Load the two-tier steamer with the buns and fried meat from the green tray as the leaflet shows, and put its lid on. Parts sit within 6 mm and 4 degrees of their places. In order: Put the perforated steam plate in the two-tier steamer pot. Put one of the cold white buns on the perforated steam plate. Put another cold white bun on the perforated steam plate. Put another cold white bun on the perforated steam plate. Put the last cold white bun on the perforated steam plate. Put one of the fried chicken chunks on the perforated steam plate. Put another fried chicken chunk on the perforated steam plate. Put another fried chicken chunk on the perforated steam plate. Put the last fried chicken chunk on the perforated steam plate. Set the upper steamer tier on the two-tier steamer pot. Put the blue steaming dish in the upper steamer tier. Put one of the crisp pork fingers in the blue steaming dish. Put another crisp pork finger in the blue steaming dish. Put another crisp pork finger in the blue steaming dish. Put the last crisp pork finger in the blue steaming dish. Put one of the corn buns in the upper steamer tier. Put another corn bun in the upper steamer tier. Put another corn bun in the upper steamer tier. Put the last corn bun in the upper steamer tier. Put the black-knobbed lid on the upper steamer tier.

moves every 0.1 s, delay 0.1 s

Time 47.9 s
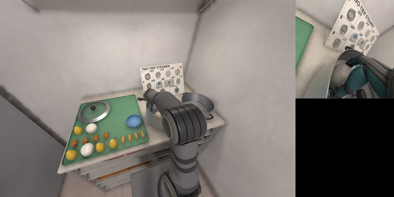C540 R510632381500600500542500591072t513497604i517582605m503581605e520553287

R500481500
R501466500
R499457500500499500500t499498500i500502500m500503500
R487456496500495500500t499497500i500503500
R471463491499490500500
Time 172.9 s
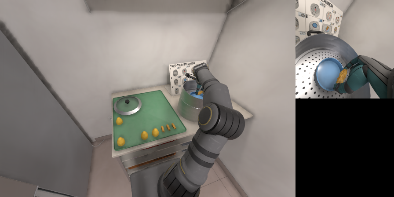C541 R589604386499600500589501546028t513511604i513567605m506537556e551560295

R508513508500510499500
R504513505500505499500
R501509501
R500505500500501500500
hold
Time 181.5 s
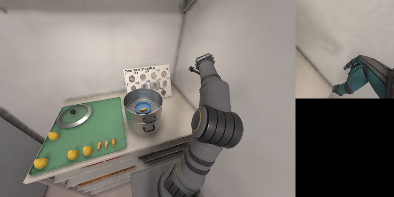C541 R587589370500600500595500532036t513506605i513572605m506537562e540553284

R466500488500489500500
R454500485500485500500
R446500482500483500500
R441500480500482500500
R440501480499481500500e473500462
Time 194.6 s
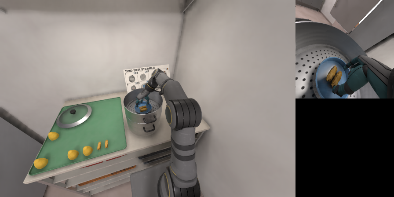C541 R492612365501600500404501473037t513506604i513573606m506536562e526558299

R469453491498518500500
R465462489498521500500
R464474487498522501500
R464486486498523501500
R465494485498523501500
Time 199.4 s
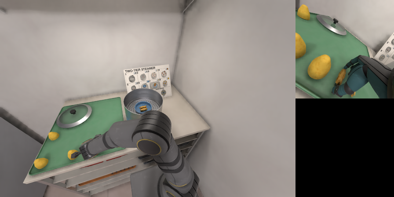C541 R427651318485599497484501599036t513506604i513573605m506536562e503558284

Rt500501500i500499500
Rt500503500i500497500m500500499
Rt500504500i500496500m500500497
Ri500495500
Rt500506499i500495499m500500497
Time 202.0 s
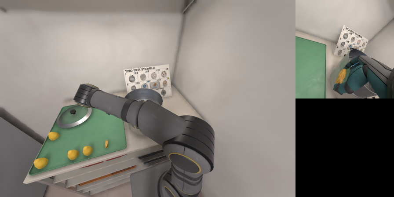C541 R457593342486599507549501587029t513511604i513568605m506537556e521551274

R535491529500522499500
R535497529501523499500
R534503529501522499500
R534508529501522500500
R534517529500522500500
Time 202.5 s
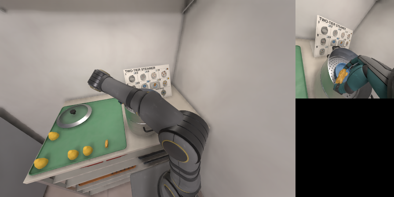C541 R472592354489599512573500568029t513511604i513568605m506537556e520551278

R535524529500522500500
R533528529500522500500
R532528527500521500500
R527526523500518500500
R523523519500514500500
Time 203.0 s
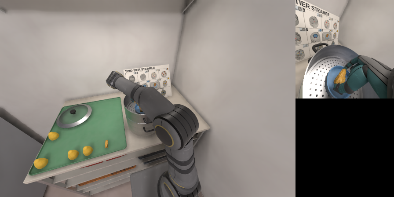C541 R487602366494599514592500539029t513511604i513568605m506537556e517554286

R515519512500509500500
R508515507500505500500
R503509502
R501504501
hold
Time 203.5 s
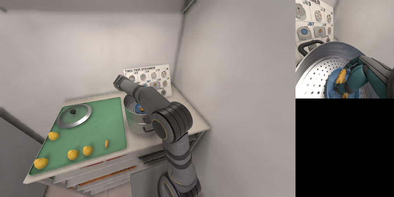C541 R492610370495599515596500529029t513511604i513568605m506537556e516555290

hold
R501506500
R501512499
R501516499
R501516499
R501514500
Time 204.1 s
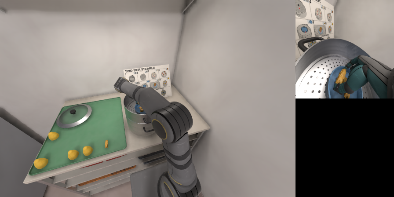C541 R492614370495599515596500529029t513511604i513568605m506537556e516556290

R501511501t501504500i500496500
R500507501t500501500i500499500
Rt500499500i500501500
Rt500499500i500501500
Rt500498500i500502500
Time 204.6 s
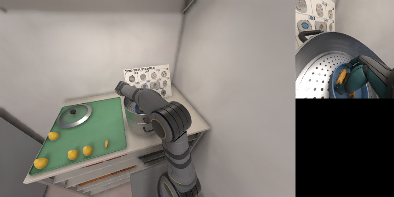C541 R492618370495599515596500529031t513510604i513569605m506537556e515556291

Rt500498500i500502500
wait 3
Ri500501500
hold
Ri500502500
hold
hold
R502491498
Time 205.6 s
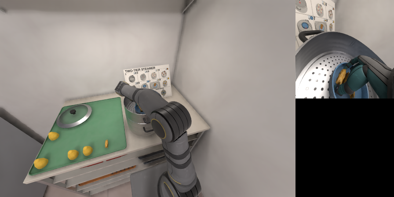C541 R492618370495599515596500529034t513508604i513571605m506537556e515556291

R502480496500499500500t500497500i501503500m500500501
R498468494500497500500i500503500m500500503
R492461491500493500500m500500504
R484458487500487500500m500500504
R478459482500482500500i499500500m500500503
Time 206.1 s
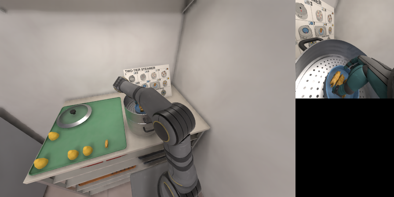C541 R491609368495599515595500533038t513505604i513574605m506536559e517554288

R474464478500479500500
R473471477500478500500
R473479476500478500500
R473487476500478500500
R473494475500478500500
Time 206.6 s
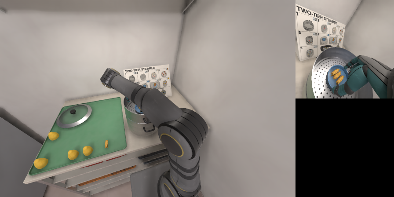C541 R478593357490599513578500563038t513505604i512574605m506536562e521551278

R474498475500478500500
R473500475500478500500m500500501
R474502476500478500500
R473506476499477500500
R474511476499477501500
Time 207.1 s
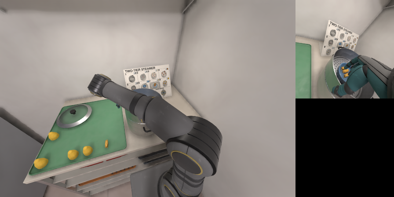C541 R467592347487599510555499583038t513505604i512574605m506536562e523550272

R473518475500478501500
R473524475500478501500
R473532476500478500500
R473538476499478500500
R473545476499478500500
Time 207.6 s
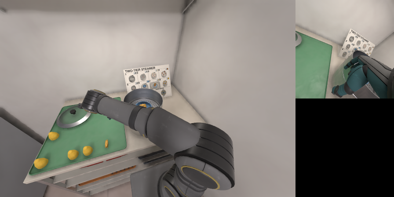C541 R453603335485599504520499598038t513505604i512574605m506536563e526550268

R474549475499478500500
R474550476500478501500
R476548478500480501500
R480543482500483501500
R485536486500487500500
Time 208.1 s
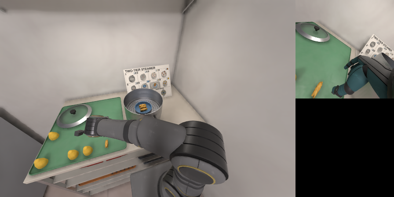C541 R441624324485599499487499599038t513505604i512574605m506536563e522551271

R491527492500492501500
R496519496499496501500
R499510499
hold
R501500501500500500500
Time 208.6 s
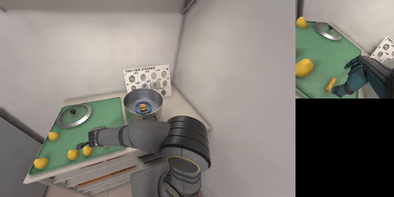C541 R437634320484599496477500597038t513505604i512574605m506536563e519551274

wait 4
R500500500
hold
hold
hold
R501506501
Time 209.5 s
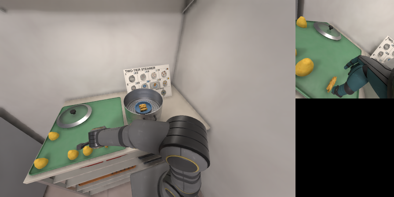C541 R437634320484599496477500597038t513505604i512574605m506536563e518551274

R500514501
R500524501
R500528501
R500529501
R501527501
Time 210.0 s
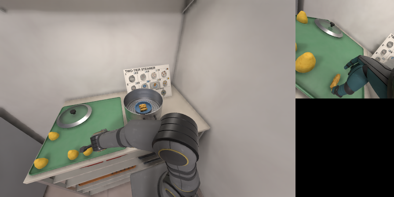C541 R437644320485599496477500597038t513505604i512574605m506536563e514553278

R500521500
R501514500500500500500
R501507501
R501503501
hold
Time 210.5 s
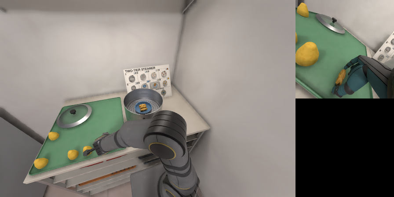C541 R437650320485599497477500597038t513505604i512574605m506536563e511554280

Rt500503500i500497500
Rt500508500i500491500
Rt500512500i500487500
Rt500502500i500496500
Rt500503500i501497500m500500499
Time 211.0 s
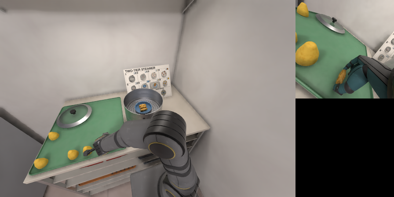C541 R437651320485599496477500597029t513510605i512567605m506536563e511554280

Rt500504500i501496500m500500497
Rt500506500i501495500
Ri500494500m500500497
Rt500506499m500500497
hold
Rm500500498
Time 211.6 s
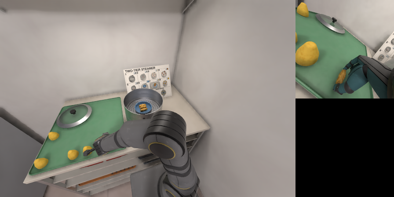C541 R437651320485599496477500597029t513510605i512567606m506537558e511554280

hold
R501498501
R501490501
R502480503500498500500
R504467509500495500500
R507458516500491500500
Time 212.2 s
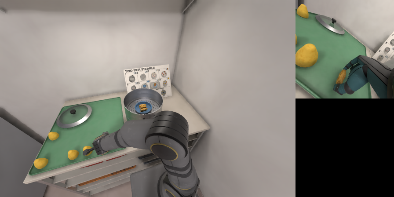C541 R437648321485599496476500597029t513510604i512567606m506537557e512553279

R510451523500487500500
R512448529500483500500
R514447533500480500500
R515446534500479500500
R516446533500479500500
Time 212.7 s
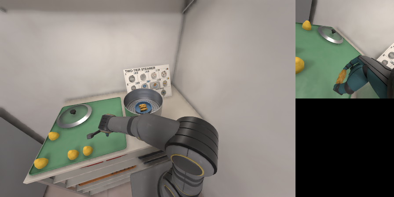C541 R442625332486599493455500589029t513510604i512567606m506537557e524550271

R516446531500479500500
R518446529500478500500
R520447527500478500500
R522452524500478500500
R524461523500478500500
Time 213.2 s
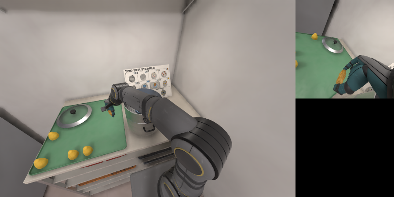C541 R449603344489599489431500572029t513510604i512567606m506537557e525550272

R525473521500478500500
R526484519499477500500
R527493517500477500500
R529498516500478500500
R530500514500478500500
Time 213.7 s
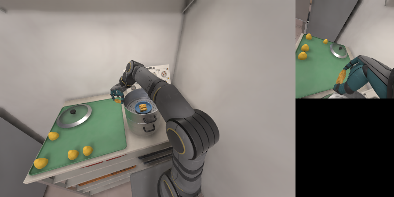C541 R462591353494599486409500541029t513510604i512567606m506537557e523552282

R532501511499478500500
R533504508499478500500
R535508506500478500500t501506500m500501499
R536515503500478500500
R537522501500478500500
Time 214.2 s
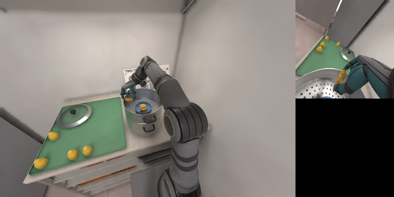C541 R475592357498599485401500511029t513510604i512567606m506537557e524554289

R537528499499479499500
R536529498500480499500
R531527498500483499500
R525523498500486500500
R517519499500491500500
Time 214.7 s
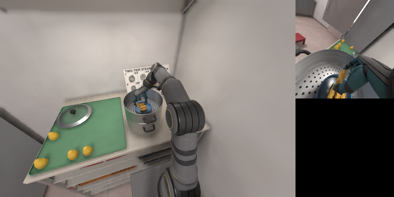C541 R491603356503599485402500480029t513510604i512567606m506538556e526556294

R509516500500495500500
R503510500
hold
R501500500500500499500
hold
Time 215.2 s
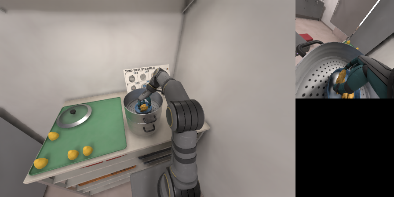C541 R495610356504599485404500471029t513510604i512567606m506538556e526556296

hold
R500506501
R499513501
R499517501
R499516501500501500500
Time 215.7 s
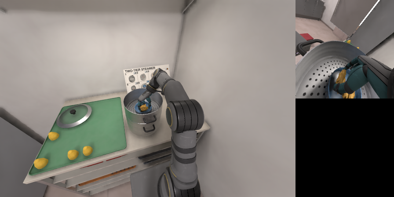C541 R495612356505599485404500471029t513510604i512567606m506538556e526557297

R500514501
R500512501t500504500i500496500
R501507500t500501500i500499500
R501503500t500499500i500501500
Rt500499500i500501500
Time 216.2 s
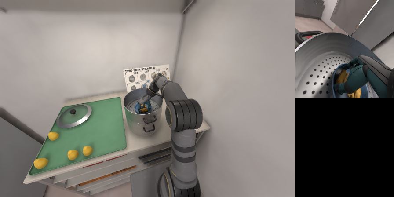C541 R495618356505599485404500472030t513510605i512568606m506538556e526557297

Rt500498500i500502500
Rt500497500i500502500
Ri500502500
Rt500499500
Ri500502500
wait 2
Rt501499500i501502500
hold
R500500500i500503500
hold
R500500499t500498500
Rt499501500m500499506
Rt500506500i501498500m500499505
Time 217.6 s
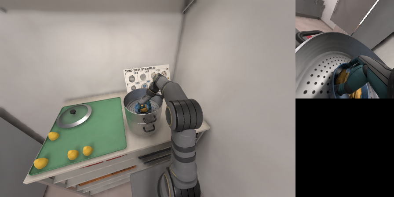C541 R495618356505599485404501472034t513507605i512571606m506537556e526557297

Ri501497500m500500502
Rm500500498
R500495502t500501500i500500499
R499487503t499499500i499502500
R498476504m500500501
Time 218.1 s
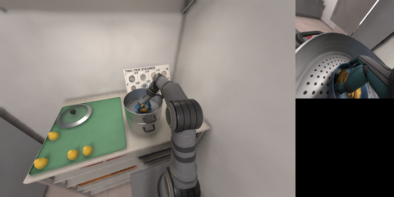C541 R495617356505599485404501472030t513511605i513570606m506537558e526557297

R497465502501500501500t500497500i500499500m500500502
R494457499504500502500t500497500i500499500m500500504
R490453495507500503500t500497500
R488454492508500503500
R488460492508500503500
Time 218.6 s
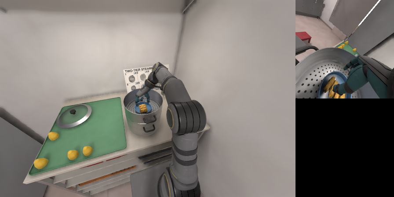C541 R492600356503600491404500472033t513508605i512571606m506536562e526556294

R491469494506500502500
R493478496505500502500
R496486498
hold
hold
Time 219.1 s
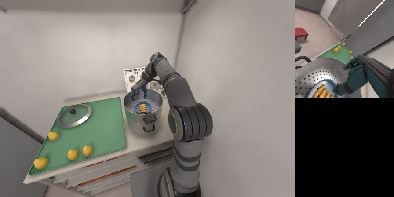C541 R489589354500600499404500472033t513508605i512571606m506536562e526553289

hold
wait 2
R503507502499500500500t500498500i500502500
R506515503497501499500
R509526505494503498500
R511532506492504497500
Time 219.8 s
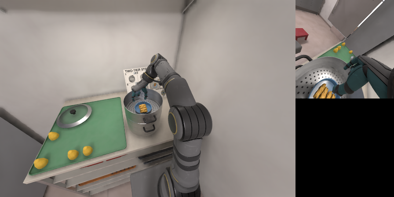C541 R490593355501600496404500473036t513506605i512573606m506536562e526554290

R511533506492504498500
R511530505493503498500
R508523504495502499500
R506516502496501499500
R503508501
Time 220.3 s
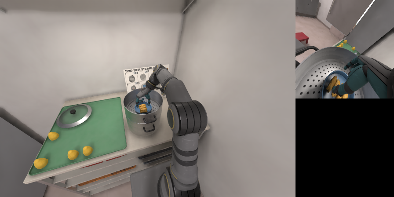C541 R494605356503599486403500478036t513506605i512573606m506536562e526555294

hold
hold
hold
R500500501
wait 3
R501507500500501500500
R501514500500502499500
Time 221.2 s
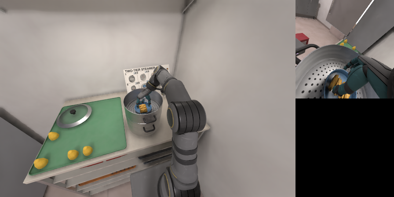C541 R494606356503599485402500478036t513506605i512573606m506536562e526556295

R501519500500503499500
R501518501
R501516501
R501514501
R500512500
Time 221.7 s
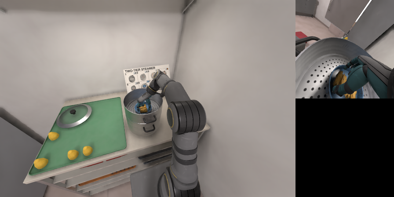C541 R495614356504599485402501481036t513506605i512573606m506536562e526556295

R500510500
R500507500
hold
hold
Rt500502500
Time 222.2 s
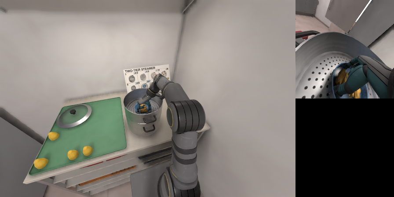C541 R495618356504599485402501481036t513506605i512573606m506536562e526556295

Rt500508500i500494500
Rt500511500i500490500
hold
Rt500500499i500501500
Rt500503499i501497499m500500498
Rm500500497
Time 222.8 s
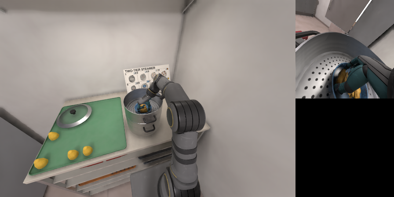C541 R495618356504599485402501481030t512511604i512569606m506536562e526556295

Rt501506500i501495500
Rt500507500i500495500m500500497
Ri500494500m500500497
hold
Rm500500498
hold
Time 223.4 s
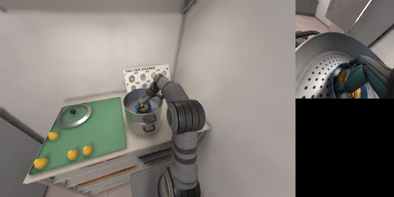C541 R495618356504599485402501481028t512512605i512569605m506537556e526556295

R501498501500499500500
R501497501500498500500
R501498501500497500500
R501499500500496500500
R502500500500496500500
R502500500500496500500
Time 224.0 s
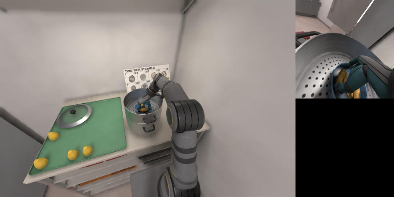C541 R495617356504599485403501477028t512512605i512569605m506537556e526556296

R502501501500496500500
R501502501t501504500i501496500
R501502501500498500500t500501500i500498500
Rt500499500i500501500
Rt500499500i500502500
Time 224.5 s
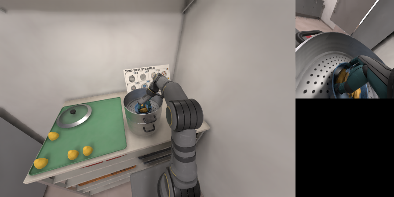C541 R495618356505599485404501472029t513511605i513569606m506537556e526557297

Rt500498500i500502500
Rt500498500i500502500
Rt500497500i500503500
Rt500496500i500502500m500500502
Rt500497500m500500504
Rm500500505
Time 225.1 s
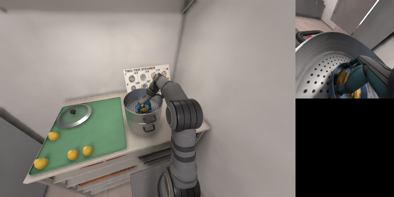C541 R495618356505599485404501472035t512507605i513573606m506536557e526557297

Ri500499500
hold
hold
R501493500
R501486500
R501480500
